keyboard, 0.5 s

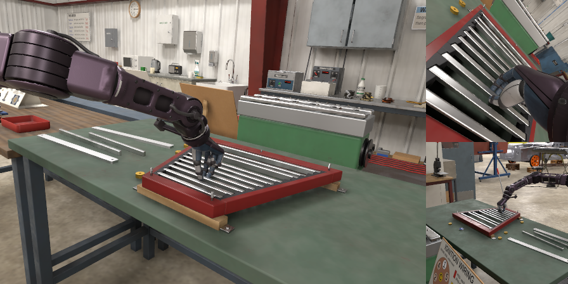R -5 281 693, 1 100 -2, 59 1 81, 8, tips 12 29 105, 20 50 105, 5 50 105, -9 36 47, -18 35 43. Base. Camera 335, 2 27 96, 100 -7 0

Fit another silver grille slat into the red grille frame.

> z7 thumb 0 -5 1 index 0 5 0 middle 0 5 1
